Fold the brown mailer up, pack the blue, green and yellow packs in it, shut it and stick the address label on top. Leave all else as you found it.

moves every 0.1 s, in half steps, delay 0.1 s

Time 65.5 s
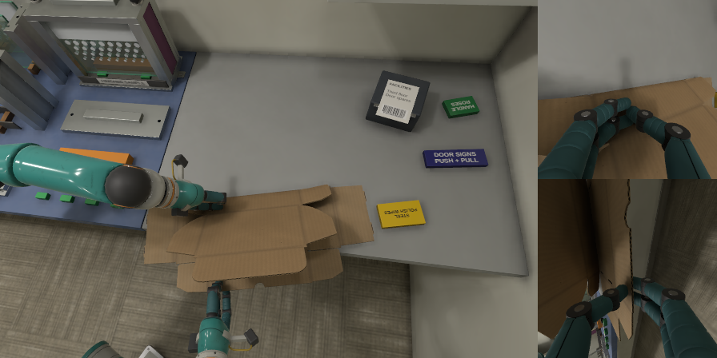C564 R456678270493547588504588453000t500493644i512507646m488507646e483645148 L454671316543588519590458491000t500507643i512497646m488502643e355619317

hold
hold
Rt500521489i500479489m500479489 Lm500491504
Lt500501500i500501499
hold
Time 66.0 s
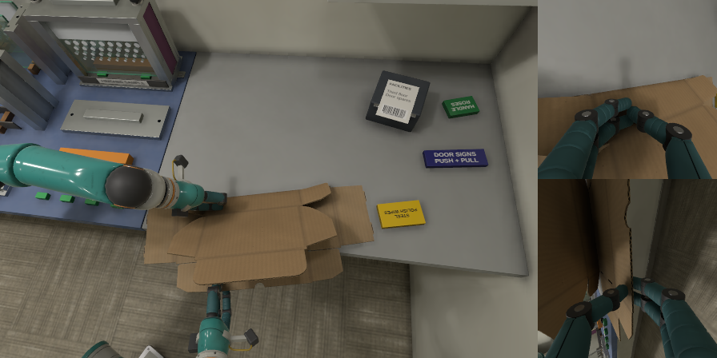C564 R456678270493547588504588453000t500493644i512507646m488507646e483645148 L454671315543588519590458491000t500508643i512498646m488502642e356619317

hold
Lm500491505
hold
Lt500501501
Lm500490505
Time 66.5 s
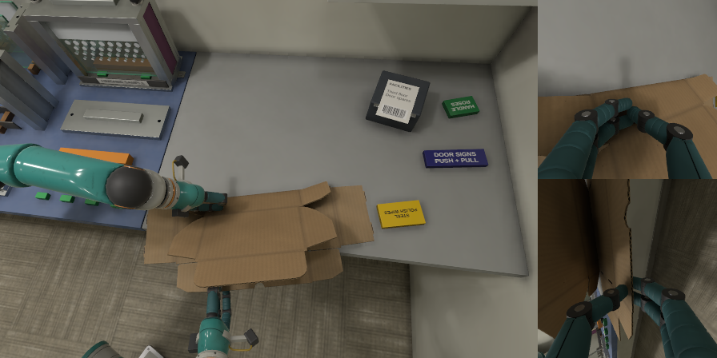C564 R456678270493547588504588453000t500493644i512507646m488507646e483645148 L454671315543588519590458491000t500508642i512498646m488502642e356620317

hold
Lt500502500
hold
hold
hold
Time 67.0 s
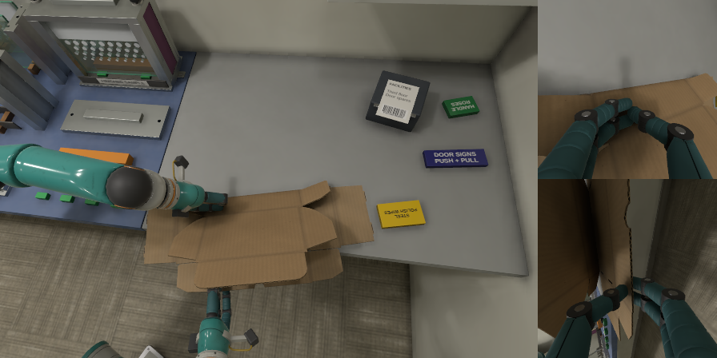C564 R456678270493547588504588453000t500493644i512507646m488507646e483645148 L454671315543588519590458491000t500509642i512498645m488502642e356620317

hold
hold
hold
hold
hold
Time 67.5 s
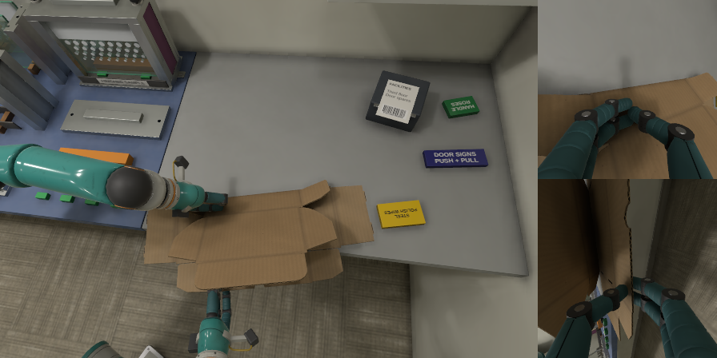C564 R456678270493547588504588453000t500493644i512507646m488507646e483645148 L454671315543588519590458491000t500509642i512498645m488502642e356620317

hold
hold
L503520499
L503522499
L501526498
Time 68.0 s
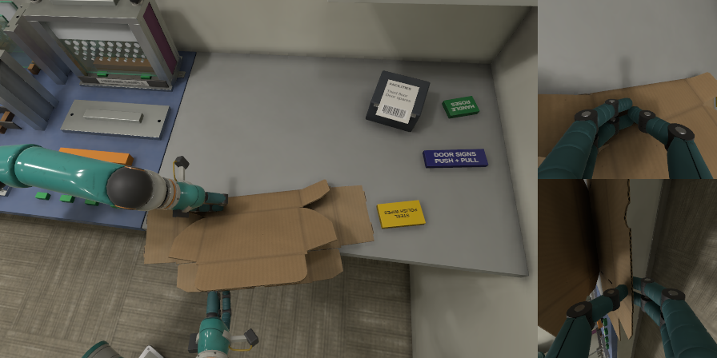C564 R456678270493547588504588453000t500493644i512507646m488507646e483645148 L454672315543588519590458491000t500510642i512498645m488502642e356620317

Rt500520489i500479488m500478488 L501528498
L501530498
L503532499
hold
hold
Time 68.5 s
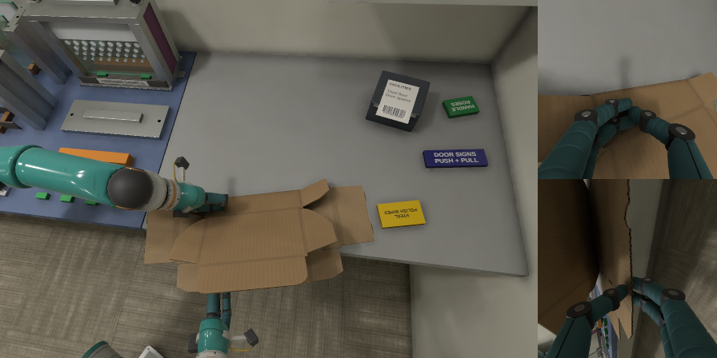C564 R456678270493547588504588453000t500493644i512507646m488507646e483645148 L454673315544588519590457491000t500510642i512498645m488504640e355621317

hold
hold
hold
hold
hold
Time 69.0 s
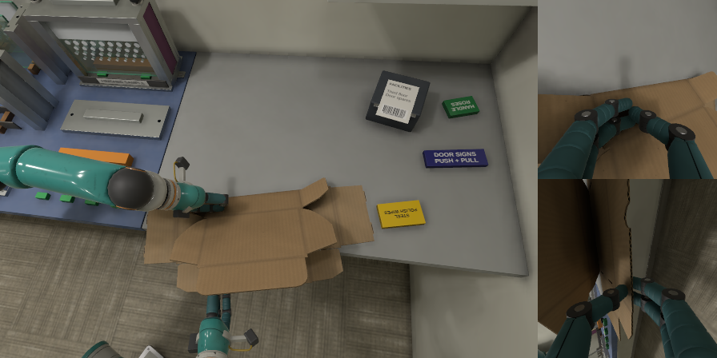C564 R456678270493547588504588453000t500493644i512507646m488507646e483645148 L454673315544588519590457491000t500511642i512498645m488504640e355621317

hold
Lt500500501
hold
hold
hold
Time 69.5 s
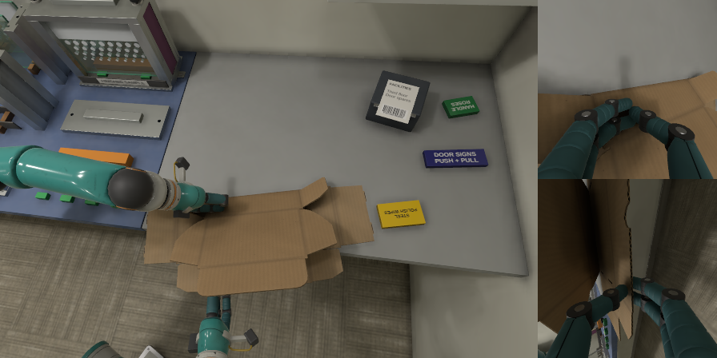C564 R456678270493547588504588453000t500493644i512507646m488507646e483645148 L454673315544588519590457491000t500511643i512498645m488504640e355621317

hold
hold
hold
hold
hold
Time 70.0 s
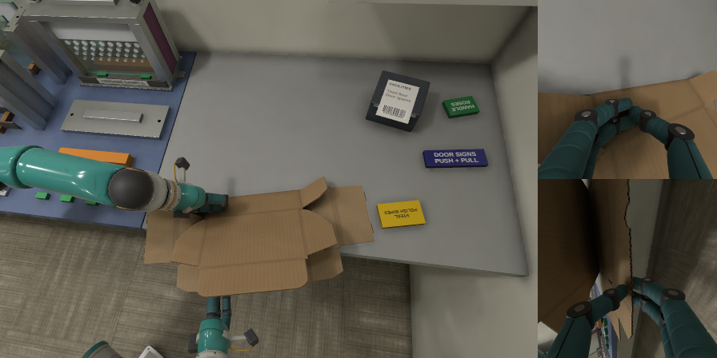C564 R456678270493547588504588453000t500493644i512507646m488507646e483645148 L454673315544588519590457491000t500511643i512498645m488504640e355621317

hold
hold
hold
hold
hold
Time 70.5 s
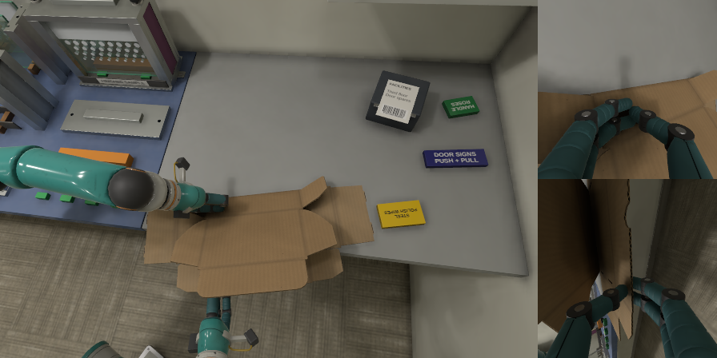C564 R456678270493547588504588453000t500493644i512507646m488507646e483645148 L454673315544588519590457491000t500511643i512498645m488504640e355621317

hold
hold
hold
hold
Rt500519490m500478487
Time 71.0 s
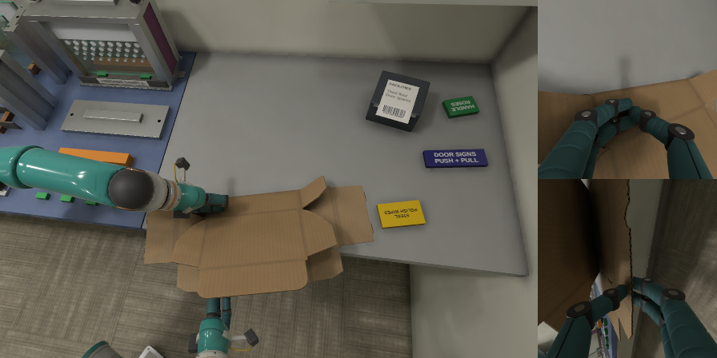C564 R456678270493547588504588453000t500493644i512507646m488507646e483645148 L454673315544588519590457491000t500511643i512498645m488504640e356621317

hold
hold
hold
hold
hold
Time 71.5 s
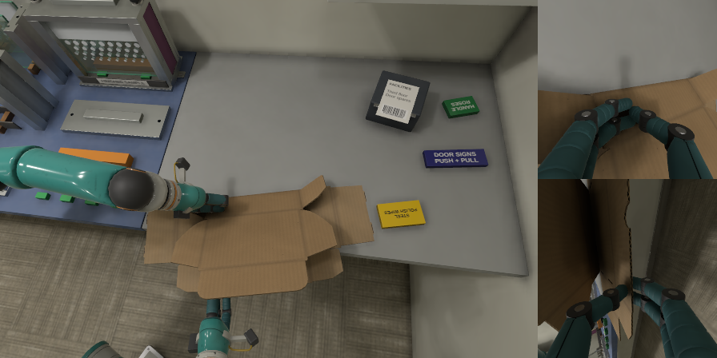C564 R456678270493547588504588453000t500493644i512507646m488507646e483645148 L454673315544588519590457491000t500511643i512498645m488504640e356621317

hold
hold
hold
hold
hold
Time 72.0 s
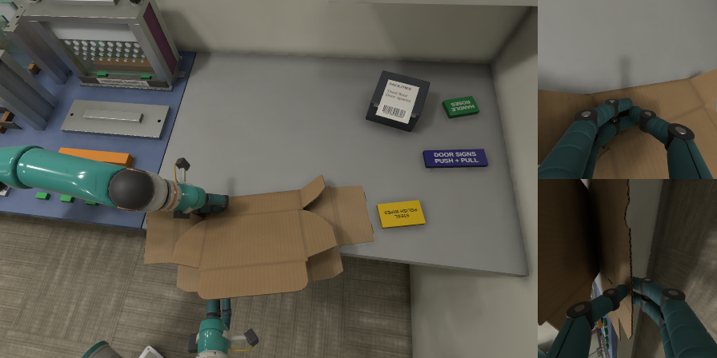C564 R456678270493547588504588453000t500493644i512507646m488507646e483645148 L454673315544588519590457491000t500511643i512498645m488504640e356621317

L502514501m500487506
L501506498t500503501i500496501m500484507
L501492498t500510501i500490501m500477507
L501476503499502502500t500514501i500486501m500475506
L498470510498506495500t500510501i500488501m500479505
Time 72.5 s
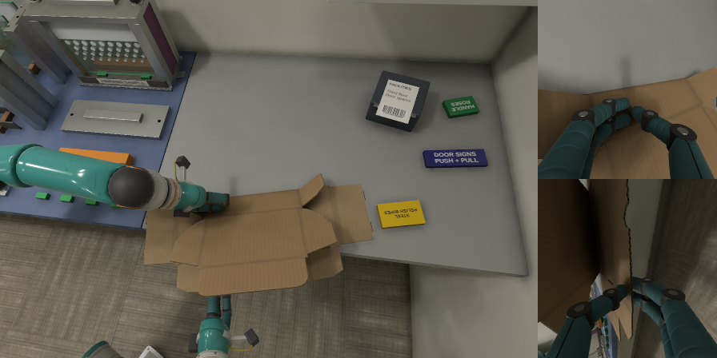C564 R456678270493547588504588453000t500493644i512507646m488507646e483645148 L455670315543588518590458490012t500519644i512491646m488489645e356619317

L498472518492512487500t500503501m500486503
L497482526482518474500
L495492532474522467500t500498500m500497500
L497498533468524465500t500498500m500501500
L499502533464522466500t500498500m500503499
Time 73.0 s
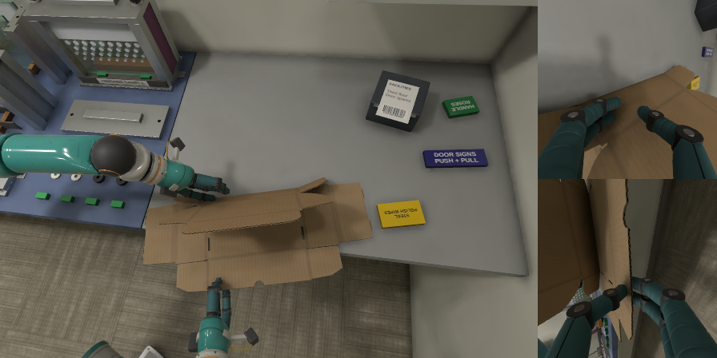C564 R455678271493547588504588453000t500493645i512507646m488507646e483645148 L454665321564577493575436486025t500522645i512483647m488477647e343626321

L498506535461518467500t500498500m500504499
L498510535458516468500t500498500m500504499
L493514538457514472500m500503500
L482518538461510479500
L461516533475504493500
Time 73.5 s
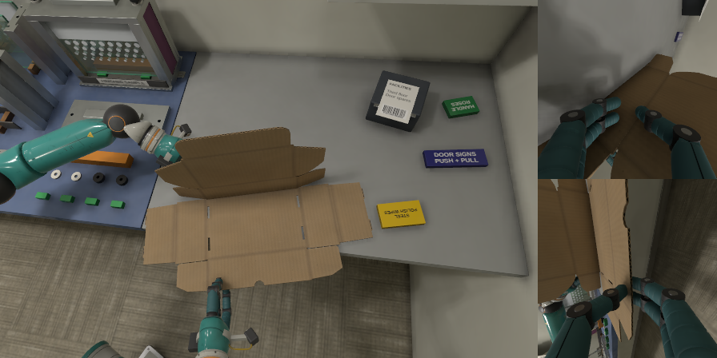C564 R456678271493547588504588453000t500493645i512507646m488507646e483645148 L451668332578546458554416509020t500519645i512483647m488482647e342641318

L441510523492500510500t500499501m500501500
L427500514511496527500
L424498504524492540500
L423496500526492546500
L424496498526492546500
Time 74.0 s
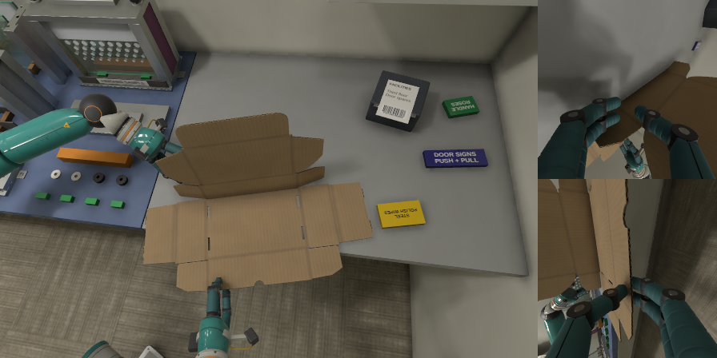C564 R456678271493547588504588453000t500493645i512507646m488507646e483645148 L430669334561574471577436502018t500518646i512483647m488483647e327632324

L429496489526490546500
L441498475526490546500
L458500451522486544500
L476502432520484539500
L500506423520486526500
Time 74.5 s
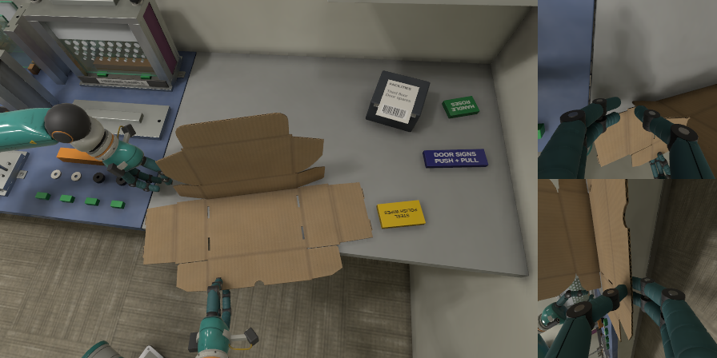C564 R456678271493547588504588453000t500493645i512507646m488507646e483646148 L418669325532594494595468501018t500518646i512483647m488483647e325618326

L521508425519488511500
L539510433517490500500
L552512444514492490500
L565512468509496486500
L569512485505500487500
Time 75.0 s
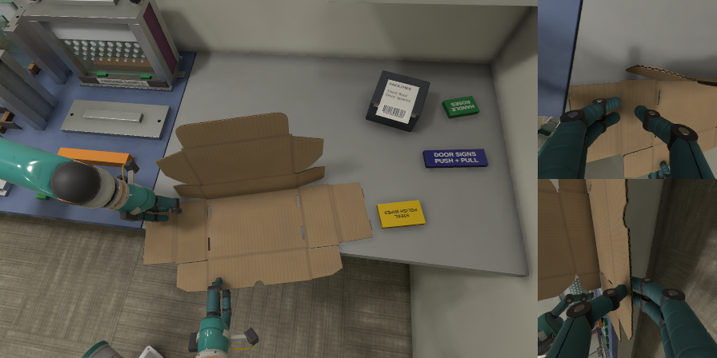C564 R456678271493547588504588453000t500493645i512507646m488507646e483646148 L432672309534593511594465504018t500518646i512483647m488483647e338619323

L554516496502502490500
L534520500500502494500
L515522501499500496500
L502522501
L500520500
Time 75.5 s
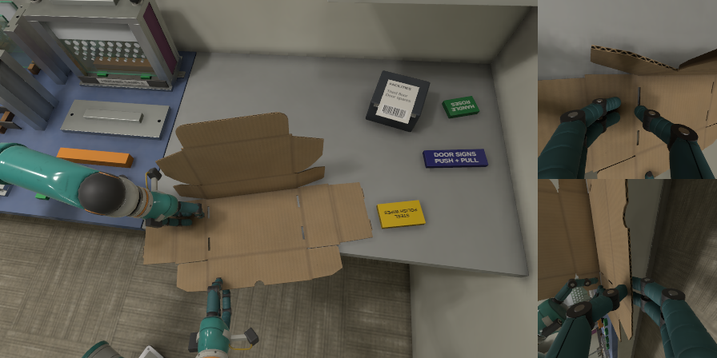C564 R456678271493547588504588453000t500493645i512507646m488507646e483646148 L438677309539592511592461504017t500518646i512483647m488485646e343623322

L501516498
L501516498i500499500
Lm500496502
Lm500494503
Li500497501
Rt500515493i500483491m500483491 Li500496502m500492504
Rt500505498i500494497m500494497 L501516498
Rt500499500i500501500m500501500 L501518498i500495502m500491505
Rt500498500i500502500m500502500 L501522498m500490505
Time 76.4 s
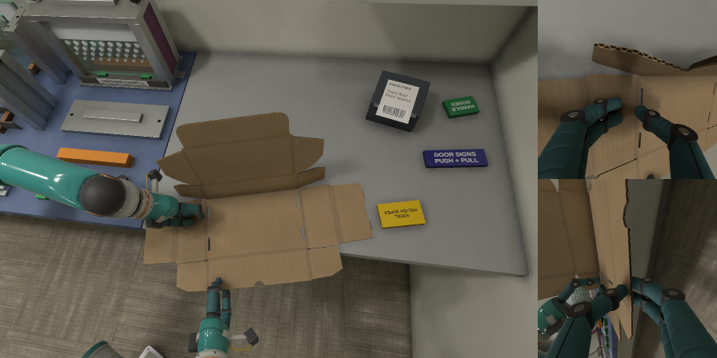C564 R455678270493547588504588453000t500492645i512508646m488508646e483645148 L438677309539591511592461504015t500518646i512485646m488487645e343623322

Rt500497500i500503500m500503500 L501524498m500489505
R501500503t500496500i500503500m500503500 L503526499i500494502m500488505
R503498503497498501500t500489500i500510499m500510499 Li500493502m500487505
R504492508491498501500i500511499m500511499 Lm500486505
R502486511485500499500i500508500 Li500492503m500485506
